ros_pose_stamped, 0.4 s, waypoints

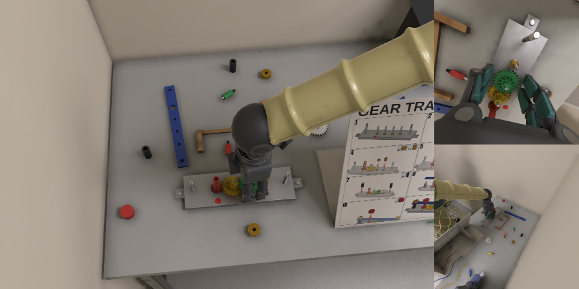R 674 72 42, 0 -1 -100, -99 14 0, 60. Camera 392 237 829, 44 -14 -89, -34 -94 -2
pose: {position: {x: 0.6738, y: 0.0723, z: 0.0423}, orientation: {x: 0.656, y: -0.755, z: 0.002, w: 0.002}}
gripper: {position: 0.0601}

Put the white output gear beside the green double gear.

pose: {position: {x: 0.6787, y: 0.0649, z: 0.0957}, orientation: {x: 0.656, y: -0.754, z: 0.002, w: 0.001}}
